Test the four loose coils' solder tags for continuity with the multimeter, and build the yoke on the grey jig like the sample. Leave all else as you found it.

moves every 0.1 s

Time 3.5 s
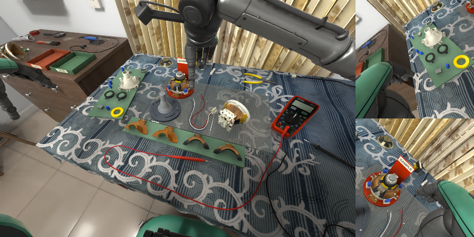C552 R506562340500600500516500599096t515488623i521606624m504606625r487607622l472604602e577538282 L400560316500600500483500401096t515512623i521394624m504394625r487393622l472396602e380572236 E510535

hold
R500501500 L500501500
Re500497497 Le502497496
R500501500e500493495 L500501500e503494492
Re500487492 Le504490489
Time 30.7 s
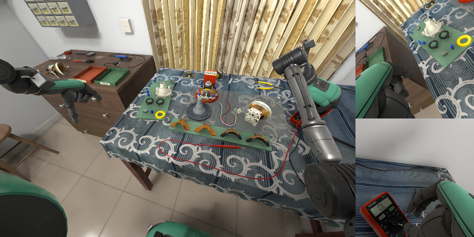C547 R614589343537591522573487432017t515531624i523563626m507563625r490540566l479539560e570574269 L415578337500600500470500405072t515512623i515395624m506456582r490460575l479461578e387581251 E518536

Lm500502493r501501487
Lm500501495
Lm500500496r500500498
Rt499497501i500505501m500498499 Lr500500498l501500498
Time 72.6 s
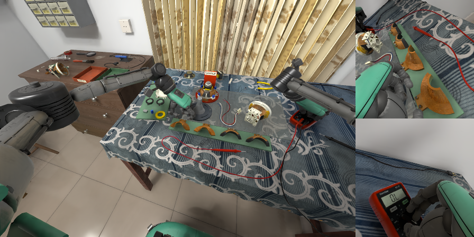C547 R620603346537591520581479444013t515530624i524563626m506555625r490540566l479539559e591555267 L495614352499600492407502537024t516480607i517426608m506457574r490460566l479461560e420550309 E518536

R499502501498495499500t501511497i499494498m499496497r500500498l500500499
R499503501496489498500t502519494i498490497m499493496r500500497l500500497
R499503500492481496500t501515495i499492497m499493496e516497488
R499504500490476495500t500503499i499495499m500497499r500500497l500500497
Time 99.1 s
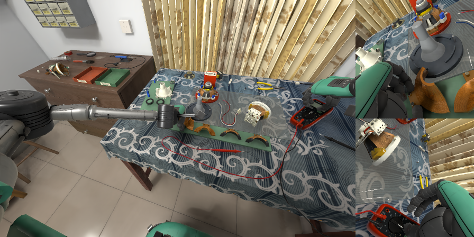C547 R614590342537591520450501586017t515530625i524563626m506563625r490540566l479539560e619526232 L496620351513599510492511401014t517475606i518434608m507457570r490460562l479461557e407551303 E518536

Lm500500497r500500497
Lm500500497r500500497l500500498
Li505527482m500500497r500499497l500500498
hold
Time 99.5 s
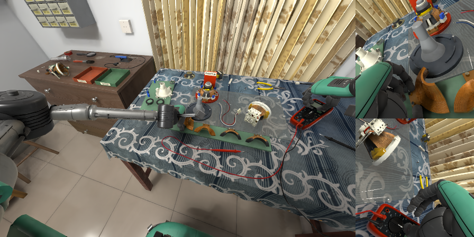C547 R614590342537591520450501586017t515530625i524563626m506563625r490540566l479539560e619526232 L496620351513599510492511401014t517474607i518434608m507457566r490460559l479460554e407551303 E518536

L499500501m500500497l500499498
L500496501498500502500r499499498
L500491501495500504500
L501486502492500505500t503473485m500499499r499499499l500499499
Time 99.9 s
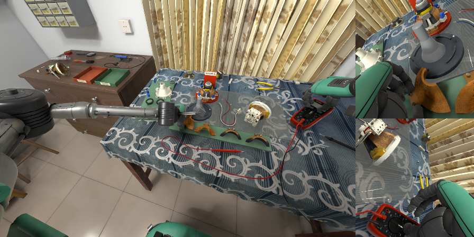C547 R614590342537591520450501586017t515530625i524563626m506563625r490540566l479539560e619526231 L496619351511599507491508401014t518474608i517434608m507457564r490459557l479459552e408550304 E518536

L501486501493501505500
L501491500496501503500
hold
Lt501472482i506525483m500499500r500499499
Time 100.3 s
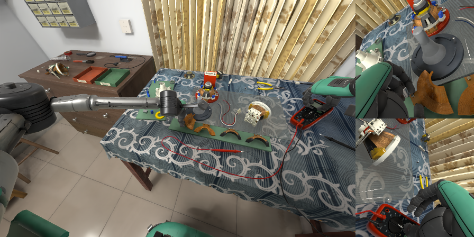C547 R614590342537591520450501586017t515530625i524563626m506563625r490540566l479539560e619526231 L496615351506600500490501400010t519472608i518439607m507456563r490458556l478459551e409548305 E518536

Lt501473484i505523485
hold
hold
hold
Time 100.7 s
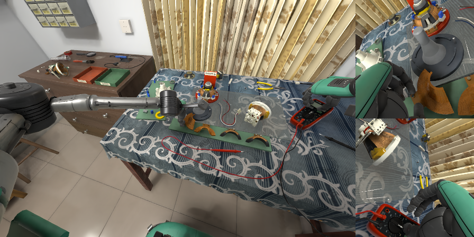C547 R614590342537591520450501586017t515530625i524563626m506563625r490540566l479539560e619526231 L496615351507600500490501400010t519472609i518439607m507455563r490457556l478458551e409548305 E518536

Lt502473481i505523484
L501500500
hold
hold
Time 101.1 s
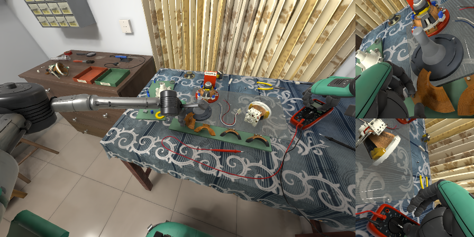C547 R614590342537591520450501586017t515530625i524563626m506563625r490540566l479539560e619526231 L496615351507600500490501400010t520472609i518439607m507455563r490457556l478458551e410548305 E518536

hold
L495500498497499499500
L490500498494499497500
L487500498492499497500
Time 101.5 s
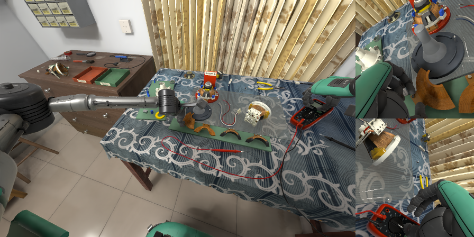C547 R614590342537591520450501586017t515530625i524563626m506563625r490540566l479539560e619526231 L495615350508600496491497400010t522472610i518440606m507455563r490457556l478458551e408547304 E518536

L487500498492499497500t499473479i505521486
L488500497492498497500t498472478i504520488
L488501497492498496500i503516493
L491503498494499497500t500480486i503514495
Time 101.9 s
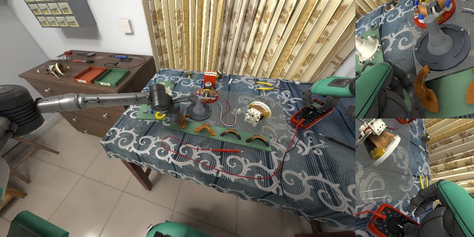C547 R614590342537591520450501586017t515530625i524563626m506563625r490540566l479539560e619526231 L490616349513598486493487401000t521461603i520449600m507455563r490457556l478458551e403547301 E518536

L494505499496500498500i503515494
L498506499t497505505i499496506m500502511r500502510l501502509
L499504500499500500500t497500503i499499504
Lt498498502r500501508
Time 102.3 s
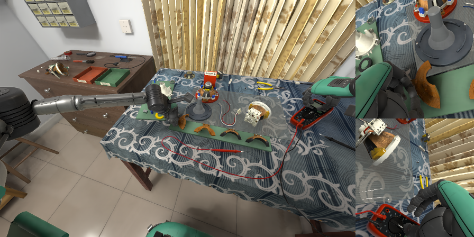C547 R614590342537591520450501586017t515530625i524563626m506563625r490540566l479539560e619526231 L489618348515597482493483402000t518462606i519448607m507457571r490460563l479461558e402547301 E518536

Lt500494497i501503498l500500501
L500499500t501493495i501505496m500499500r500501500
L500497500t500501498i500497499r500500499
L500494500501501500500t499513502i498484501m499500500r500500501
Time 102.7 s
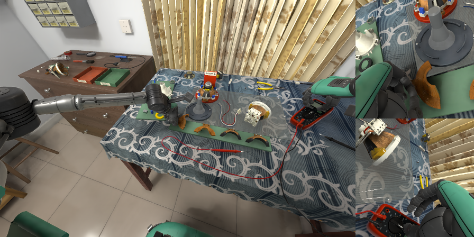C547 R614590342537591520450501586017t515530625i524563626m506563625r490540566l479539560e619526231 L489617348515597482493483402000t518460605i519447606m507456573r490460565l479461559e402547301 E518536

L500494501502503500500t498521501i497477501m499500501r500500501l500500501
L500496503503505501500t499516500m500500501
L501498504504507501500t500511501
L501499504505509501500t500504500
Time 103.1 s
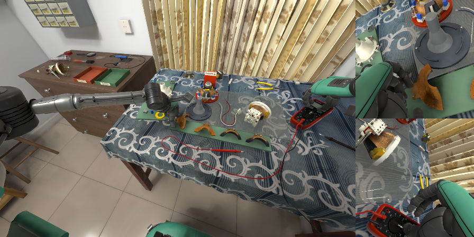C547 R614590342537591520450501586017t515530625i524563626m506563625r490540566l479539560e619526231 L489616350513598485485487402024t517480607i516425607m506456574r490460566l478461560e402546300 E518536

L501499504505509501500
L501500505505509501500
L501500505505509501500
L501500505505509501500
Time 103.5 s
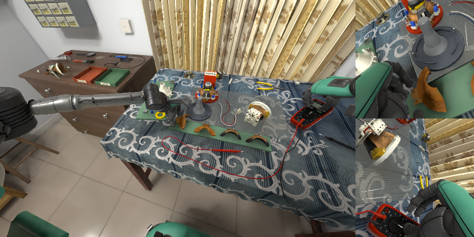C547 R614590342537591520450501586017t515530625i524563626m506563625r490540566l479539560e619526231 L489616352510599491473493404025t516481606i516425607m506456574r490460566l478461560e401547300 E518536

L500499504505509501500
L500499505506509501500
L501500504505508501500
L501500503504507501500
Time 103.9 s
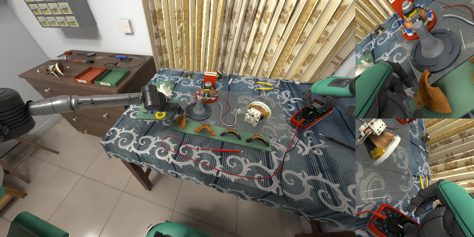C547 R614590342537591520450501586017t515530625i524563626m506563625r490540566l479539560e619526231 L489616354507600496462500407025t516481606i516425607m506456574r490460566l478461560e400547299 E518536

hold
L500500501501502500500
hold
hold
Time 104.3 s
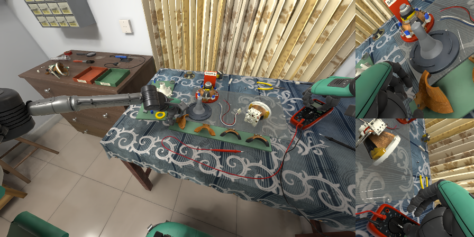C547 R614590342537591520450501586017t515530625i524563626m506563625r490540566l479539560e619526231 L489616354507600498459501409025t516481606i516425607m506456574r490460566l478461560e400547299 E518536

L500505499
L499510499
L498512497500498500500
L498509496500496500500
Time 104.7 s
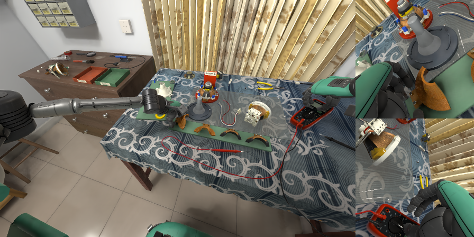C547 R614590342537591520450501586017t515530625i524563626m506563625r490540566l479539560e619526231 L489619354507600498461501408025t516481606i516425607m506456574r490460566l478461560e400548299 E518536

L499505493500493500500
L499502491500492500500
L498500490500491500500
L497500490500490500500e500499500
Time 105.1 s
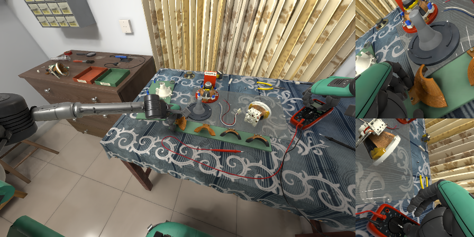C547 R614590342537591520450501586017t515530625i524563626m506563625r490540566l479539560e619526231 L488620350507600499471501404025t516481606i516425607m506456574r490460566l478461560e400549299 E518536

L498500490500490500500
L499499491500491500500
L500498497
L500498502
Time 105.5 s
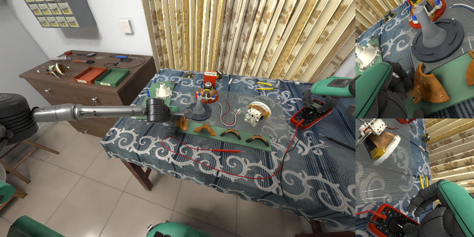C547 R614590342537591520450501586017t515530625i524563626m506563625r490540566l479539560e619526231 L488620348508600499481501402025t516481606i516425607m506456574r490460566l478461560e401549299 E518536

L500498504
hold
hold
hold
L502501501501495500500t500499500i500501500
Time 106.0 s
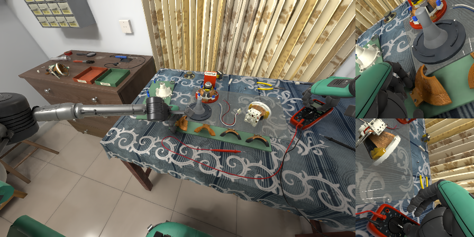C547 R614590342537591520450501586017t515530625i524563626m506563625r490540566l479539560e619526231 L488620349507600499481501402025t516481606i516425607m506456574r490460566l478461560e401549299 E518536

L504502502501491500500t500493499i501507499m500500498r500500498l501500498
L504503502500491500500t500498500i500502500m499500500r500500499l501500500
L503504502500495500500t501493498i501507498m500500498r500500498l500500498
L501503501500498500500t500503501i500497501m500500501r500500501l500500501
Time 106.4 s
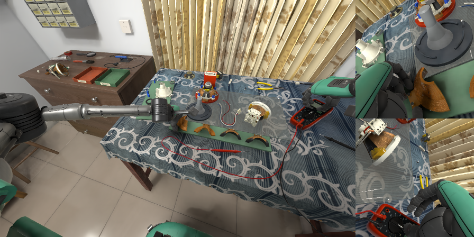C547 R614590342537591520450501586017t515530625i524563626m506563625r490540566l479539560e619526231 L489621350507600501491501400018t516476606i517430607m506456573r490460565l479461559e404551301 E518536

hold
Lt500505501i499496501
Lt500501501i500503500
Lt500497501i500505500
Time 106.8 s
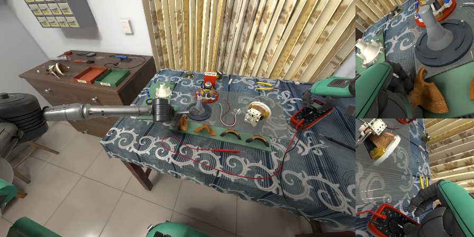C547 R614590342537591520450501586017t515530625i524563626m506563625r490540566l479539560e619526231 L489621350507600501491501400021t516478605i517428607m506456574r490460566l479461560e404551301 E518536

Lt501497501
Lt501497501i501505501
Lt501497500i501505500
Li501505500
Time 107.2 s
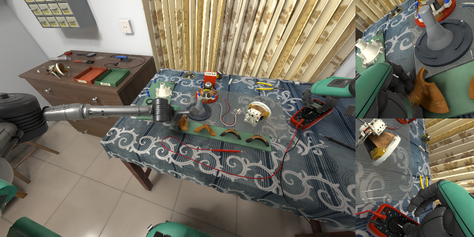C547 R614590342537591520450501586017t515530625i524563626m506563625r490540566l479539560e619526232 L489621350507600500491501400016t517476606i517433608m506456574r490460566l479461560e404551301 E518536

Lt501492498i501509496m500500499r500500499l500500499
Lt502482493i503517490m500500497r500500497l500500497
Lt503474487i505523484l501500497
Lm500500497r500500497
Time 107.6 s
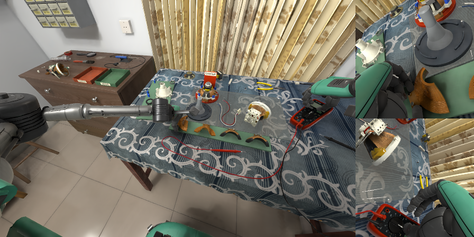C547 R614590342537591520450501586017t515530625i524563626m506563625r490540566l479539560e619526232 L489621350507600500491501400015t517475606i517434608m506456572r490460564l479461557e404551301 E518536

Lt504472486i506526483m500500497r500500497l501499498
Lt503472486m500500497l501500498
Lm500500497r500500497l500500498
Lm500500497l500500498
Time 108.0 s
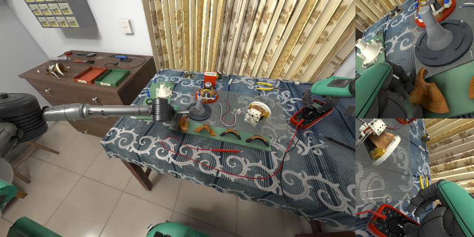C547 R614590342537591520450501586017t515530625i524563626m506563625r490540566l479539560e619526232 L490621350507600500491501400014t517474607i517434608m506456568r490460561l479460555e404551301 E518536

Lm500500497r500499497l500500498
L500499500
L500494500m500500497r500499498l500499498
L500490500
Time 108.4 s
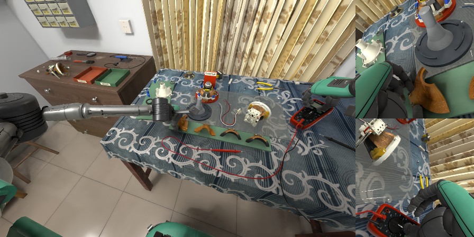C547 R614590342537591520450501586017t515530625i524563626m506563625r490540566l479539560e619526232 L489620350507600500491501400014t517474607i517434608m506456565r490459558l479460553e404551301 E518536

L500487500
L500490500t503472483m500499499r500499499l500499499
hold
hold
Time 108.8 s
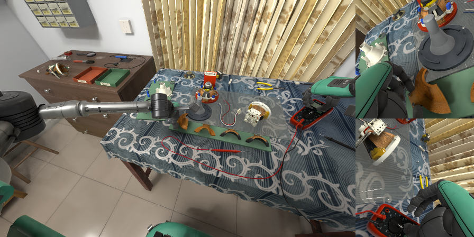C547 R614590342537591520450501586017t515530625i524563626m506563625r490540566l479539560e619526231 L489617350507600501491501400015t517474608i517434608m506455563r490458556l478459551e403550301 E518536

Lr499498499
hold
L502499499500496500500
L505498499500491500500
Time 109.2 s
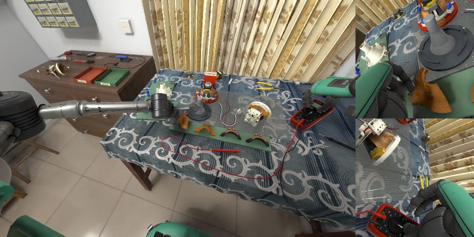C547 R614590342537591520450501586017t515530625i524563626m506563625r490540566l479539560e619526231 L490617350507600501493501400014t518474608i517434608m506455562r490457556l478458551e404550301 E518536

L509497498499486500500e518502511
L512497498499482500500e523502513
L513497498499480501500
L513496498499480501500
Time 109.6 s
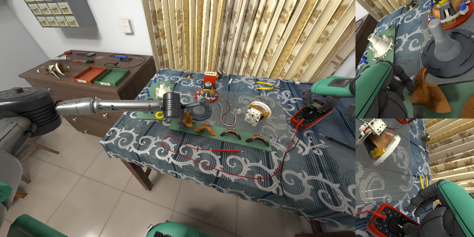C547 R614590342537591520450501586017t515530625i524563626m506563625r490540566l479539560e619526231 L493615349507600501512500401014t518474608i517434608m506455562r490457556l478458551e412551306 E518536

L512497498498480500500
L513496499498480500500
L512497499499481500500
L513497499499481501500
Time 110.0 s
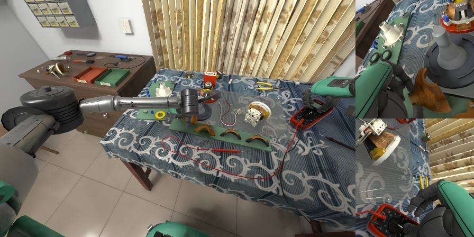C547 R614590342537591520450501586017t515530625i524563626m506563625r490540566l479539560e619526231 L499614349506600501542498409014t518474608i517434608m506455562r490457556l478458551e423554310 E518536

L512498500499480500500e529503507
L512497501499480500500
L511497502499480500500
L512497503499481500500
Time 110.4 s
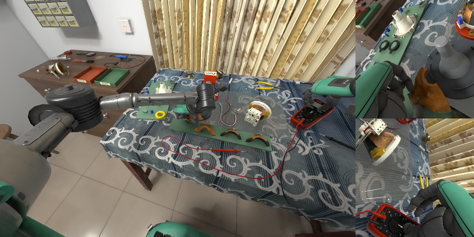C547 R614590342537591520450501586017t515530625i524563626m506563625r490540566l479539560e619526231 L503613349505600501565498424014t518474608i517434608m506455562r490457556l478458551e434555312 E518536

L511497503498481500500
L510497505499481500500
L510498506499480500500e527499500
L510498508499480499500t502472482i506526484e528493501
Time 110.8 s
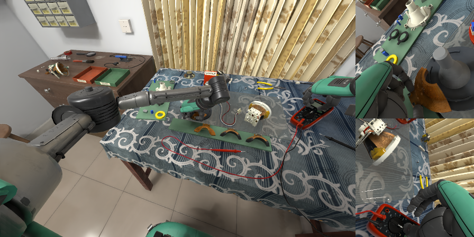C547 R614590342537591520450501586017t515530625i524563626m506563625r490540566l479539560e619526231 L507612351505600501581496441014t518474608i517434608m506455562r490457556l478458551e445557312 E518536

L510497507499482499500e526488501
L508498506499484499500e523488500
L506498504500488500500e517491500
Le509495500
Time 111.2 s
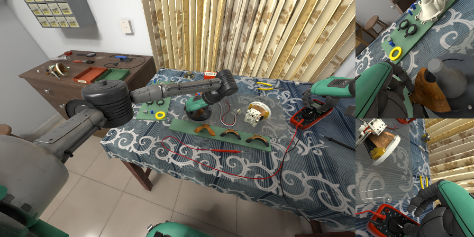C547 R614590342537591520450501586017t515530625i524563626m506563625r490540566l479539560e619526231 L511612354506600501593495464014t518473608i517434609m506455562r490457556l478458551e455553312 E518536

hold
hold
hold
L500503503500501500500
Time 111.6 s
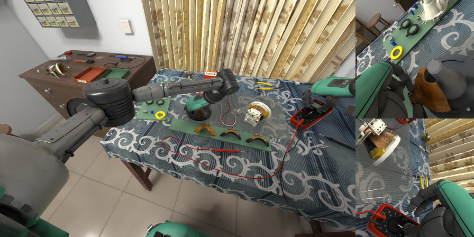C547 R614590342537591520450501586017t515530625i524563626m506563625r490540566l479539560e619526231 L511612354505600501594495465014t518473608i517434609m506455562r490457556l478458551e455552312 E518536

L500507505500502500500
L500510506500503500500
L501510505
L501508504
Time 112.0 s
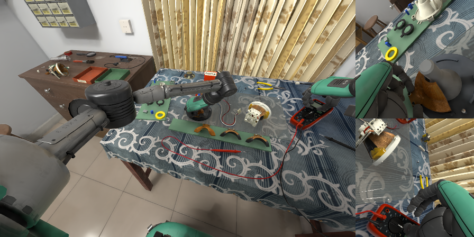C547 R614590342537591520450501586017t515530625i524563626m506563625r490540566l479539560e619526231 L511615356505600501593495463014t518473608i517434609m506455562r490457556l478458551e456553312 E518536

L501506503
hold
L500501500
hold
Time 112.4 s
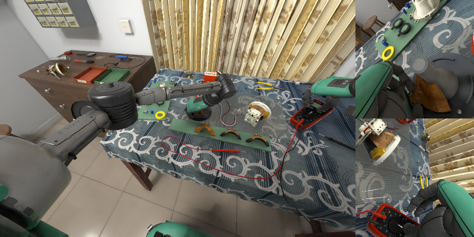C547 R614590342537591520450501586017t515530625i524563626m506563625r490540566l479539560e619526231 L511617357505600501593495463014t518473608i517434609m506455562r490457556l478458551e457554312 E518536

hold
L500500500
L501501500
L501503500
L501503500
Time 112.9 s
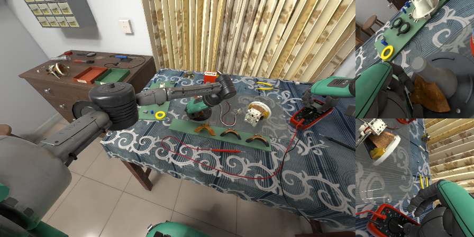C547 R614590342537591520450501586017t515530625i524563626m506563625r490540566l479539560e619526231 L512618357505600501593495463014t518473608i517434609m506455562r490457556l478458551e458554311 E518536

hold
hold
hold
Lt500485493i503515493
Lt500499500i500501500
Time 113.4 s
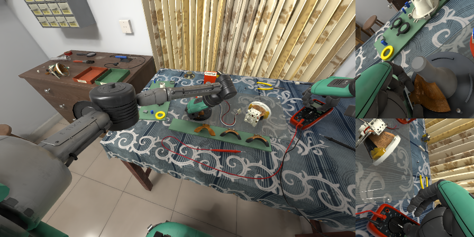C547 R614590342537591520450501586017t515530625i524563626m506563625r490540566l479539560e619526231 L512618358505600501593496463014t518473608i517434609m506455562r490457556l478458551e458554311 E518536

Lt500501500i500499500
Lt500502500i499498500
Lt500502499i500497500
Lt499503500i499496501
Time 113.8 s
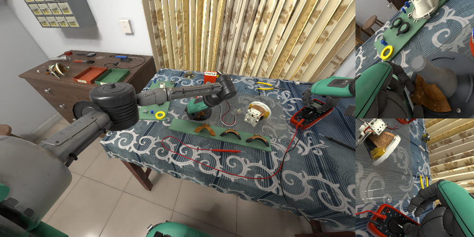C547 R614590342537591520450501586017t515530625i524563626m506563625r490540566l479539560e619526231 L512618357505600501593495463016t517475608i517433608m506455562r490457556l478458551e458554311 E518536

Lt499505499i499492500m500501504r500502504l500501503
Lt500503499i499492500m500501506
Lt500501499i499493500m500500506r500502507l501502506
Li500497500m500500506r500500504
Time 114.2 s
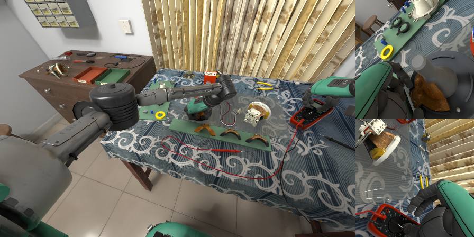C547 R614590342537591520450501586017t515530625i524563626m506563625r490540566l479539560e619526231 L512618357505600501593495463024t517479607i516425608m506456568r490459560l478460555e458555311 E518536

L500497500i500501500m500500505r500500504l500500503
L500492500i501503500m500501504l500500502
L500484500500501500500i500503500r500500502
L499477500
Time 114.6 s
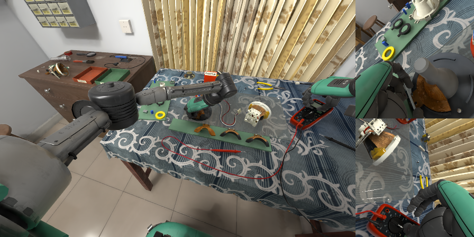C547 R614590342537591520450501586017t515530625i524563626m506563625r490540566l479539560e619526231 L512616357505600501592495462022t517479607i517427608m506457573r490459564l478461558e457554312 E518536

L500476500m500500501r500501501l501500501
L500479499r500501501
L500486500
L500493500
